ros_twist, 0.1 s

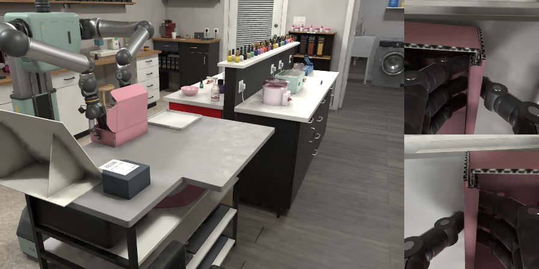R 488 -153 43, 17 1 -99, -3 100 1, 4, tips 0 -13 144, 23 10 146, 0 8 146, -23 7 145. L 493 66 43, 14 -1 -99, 7 100 0, 4, tips 0 12 144, 23 -10 147, 0 -10 147, -23 -9 147. Base. Camera 1508 -1204 588, -41 84 -36, 90 44 1

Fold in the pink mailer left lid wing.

right_twist: {linear: {x: 0.000, y: 0.000, z: 0.000}, angular: {x: 0.00, y: 0.00, z: 0.00}}
right_gripper: {position: 0.000}
right_thumb: {thumb_x: 0.000, thumb_y: 0.000, thumb_z: 0.000}
right_index: {index_x: 0.000, index_y: 0.000, index_z: 0.000}
right_middle: {middle_x: 0.000, middle_y: 0.000, middle_z: 0.000}
right_ring: {ring_x: 0.000, ring_y: 0.000, ring_z: 0.000}
left_twist: {linear: {x: -0.037, y: -0.001, z: 0.002}, angular: {x: -0.01, y: 0.01, z: 0.15}}
left_gripper: {position: 0.000}
left_thumb: {thumb_x: 0.000, thumb_y: 0.000, thumb_z: 0.000}
left_index: {index_x: 0.000, index_y: 0.000, index_z: 0.000}
left_middle: {middle_x: 0.000, middle_y: 0.000, middle_z: 0.000}
left_ring: {ring_x: 0.000, ring_y: 0.000, ring_z: 0.000}
cmd_vel: {linear: {x: 0.000, y: 0.000}, angular: {z: 0.00}}
